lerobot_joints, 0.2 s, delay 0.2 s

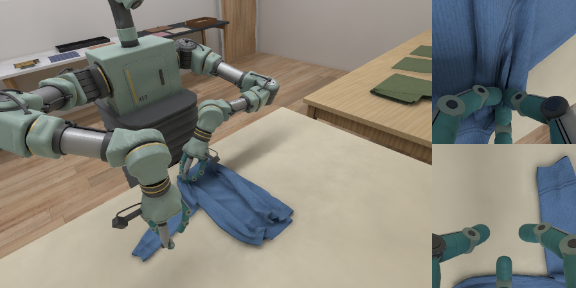R joints 109 38 -119 91 126 -86 -72, 556 -255 100, 6 -4 -100, -83 56 -7, 36, tips 0 -26 146, 23 13 147, -22 13 146. L joints 70 24 -87 122 86 -70 -123, 367 -82 31, 0 -59 -81, 50 -70 51, 3, tips 0 8 147, 9 -6 146, -9 -6 147. Torso joints 282. Base. Camera 899 -369 601, -62 51 -59, 68 73 -8
{"right_j1.pos": 108.7, "right_j2.pos": 38.1, "right_j3.pos": -118.6, "right_j4.pos": 90.9, "right_j5.pos": 125.6, "right_j6.pos": -86.5, "right_j7.pos": -72.4, "right_grip.pos": 25, "right_thumb_x.pos": 0.0, "right_thumb_y.pos": -25.7, "right_thumb_z.pos": 146.5, "right_index_x.pos": 22.6, "right_index_y.pos": 13.3, "right_index_z.pos": 146.7, "right_middle_x.pos": -22.4, "right_middle_y.pos": 13.1, "right_middle_z.pos": 146.5, "left_j1.pos": 69.7, "left_j2.pos": 23.7, "left_j3.pos": -86.7, "left_j4.pos": 121.6, "left_j5.pos": 86.3, "left_j6.pos": -70.2, "left_j7.pos": -123.4, "left_grip.pos": 2, "left_thumb_x.pos": 0.0, "left_thumb_y.pos": 7.8, "left_thumb_z.pos": 146.7, "left_index_x.pos": 8.9, "left_index_y.pos": -5.7, "left_index_z.pos": 145.8, "left_middle_x.pos": -8.6, "left_middle_y.pos": -5.9, "left_middle_z.pos": 146.9, "t1.pos": 281.8, "forward.pos": 0.0, "left.pos": 0.0, "turn_left.pos": 0.0}

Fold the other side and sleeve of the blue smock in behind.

{"right_j1.pos": 109.8, "right_j2.pos": 43.0, "right_j3.pos": -124.1, "right_j4.pos": 95.4, "right_j5.pos": 125.0, "right_j6.pos": -81.6, "right_j7.pos": -55.2, "right_grip.pos": 26, "right_thumb_x.pos": 0.0, "right_thumb_y.pos": -25.8, "right_thumb_z.pos": 146.4, "right_index_x.pos": 22.8, "right_index_y.pos": 12.7, "right_index_z.pos": 146.9, "right_middle_x.pos": -22.3, "right_middle_y.pos": 13.2, "right_middle_z.pos": 146.5, "left_j1.pos": 69.7, "left_j2.pos": 23.7, "left_j3.pos": -86.7, "left_j4.pos": 121.6, "left_j5.pos": 86.3, "left_j6.pos": -70.2, "left_j7.pos": -123.3, "left_grip.pos": 16, "left_thumb_x.pos": 0.0, "left_thumb_y.pos": -15.0, "left_thumb_z.pos": 131.9, "left_index_x.pos": -17.0, "left_index_y.pos": 10.0, "left_index_z.pos": 125.2, "left_middle_x.pos": 19.9, "left_middle_y.pos": 11.2, "left_middle_z.pos": 123.8, "t1.pos": 281.1, "forward.pos": 0.0, "left.pos": 0.0, "turn_left.pos": 0.0}
